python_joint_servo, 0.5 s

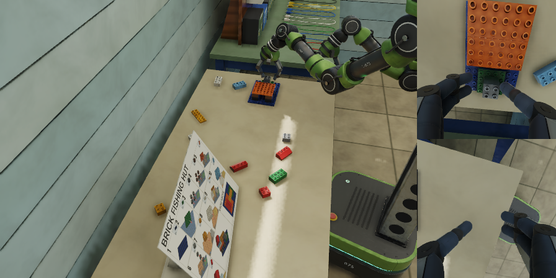R joints -7 -10 138 18 -92 157, 401 -150 863, 0 0 -100, -81 -59 0, 45, tips 0 -31 145, 12 31 146, -12 31 146. L joints -32 35 70 -27 -79 -135, 640 -70 821, -4 0 -100, 97 26 -4, 43, tips 0 30 145, 12 -30 146, -12 -30 146. Torso joints 540. Base. Camera 88 1280 1724, 42 -61 -67, -84 -54 -4
right.servo_j([-0.117, -0.178, 2.413, 0.319, -1.600, 2.747])
right.gripper.move(0.045)
right.move_thumb(0.000, -0.031, 0.145)
right.move_index(0.012, 0.031, 0.146)
right.move_middle(-0.012, 0.031, 0.146)
left.servo_j([-0.552, 0.610, 1.222, -0.474, -1.372, -2.348])
left.gripper.move(0.043)
left.move_thumb(0.000, 0.030, 0.145)
left.move_index(0.012, -0.030, 0.146)
left.move_middle(-0.012, -0.030, 0.146)
torso.move(0.540)
base.move(0.000, 0.000, 0.000)

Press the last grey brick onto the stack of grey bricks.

right.servo_j([-0.117, -0.177, 2.411, 0.319, -1.599, 2.746])
right.move_index(0.012, 0.030, 0.146)
right.move_middle(-0.012, 0.030, 0.146)
left.servo_j([-0.432, 0.226, 1.819, -0.434, -1.513, -2.512])
left.gripper.move(0.045)
left.move_thumb(0.000, 0.031, 0.145)
left.move_middle(-0.012, -0.031, 0.146)
